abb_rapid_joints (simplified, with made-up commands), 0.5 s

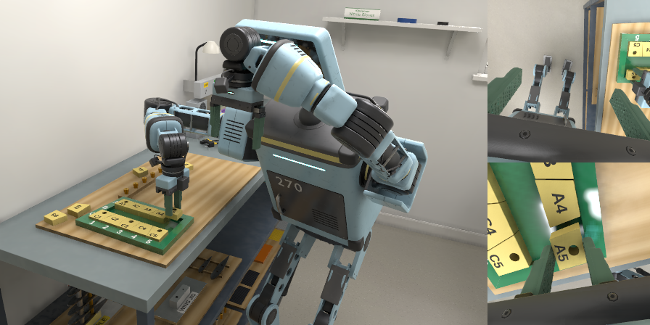R joints -46 107 76 135 -86 88 -40, 365 -307 913, -1 0 -100, -98 -20 1, 36. L joints 151 0 -73 68 -65 116 -102, 431 -35 1225, 1 0 -100, 0 -100 0, 110. Torso joints 378. Base. Camera 1133 492 1513, -76 -54 -37, -60 80 6
T_ROB_R: MoveAbsJ [-45.9,107.2,76.1,134.8,-86.4,87.5,-40.1], v10, fine, tool0;
T_ROB_R: g_MoveTo 35.8;
T_ROB_L: MoveAbsJ [150.5,0.5,-72.8,68.3,-64.8,115.5,-101.7], v10, fine, tool0;
T_ROB_L: g_MoveTo 110.0;
Set_torso [377.7];
Set_base [0.0,0.0,0.0];

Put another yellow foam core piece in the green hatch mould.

T_ROB_R: MoveAbsJ [-46.9,107.2,75.0,134.5,-88.0,86.3,-40.9], v30, fine, tool0;
T_ROB_R: g_MoveTo 34.4;
Set_base [0.0,0.2,0.0];
